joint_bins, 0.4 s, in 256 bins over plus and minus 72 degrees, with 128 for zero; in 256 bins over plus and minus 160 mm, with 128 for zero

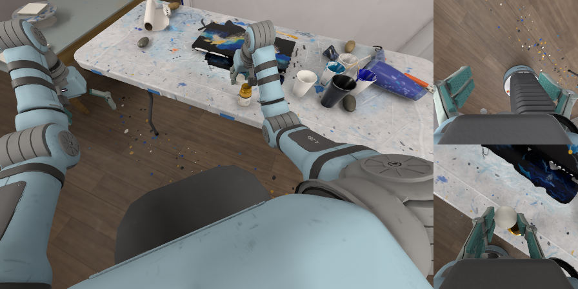R joints 43 13 87 8 -104 9, 557 -308 132, 44 -9 -89, -21 -98 -1, 44. L joints 69 0 46 0 -114 0, 552 212 153, 0 0 -100, 0 -100 0, 120. Torso joints 273. Camera 81 -24 585, 45 -18 -88, -37 -93 0

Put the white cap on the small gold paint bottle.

122 135 139 135 123 132 73 128 128 128 128 128 128 255 128
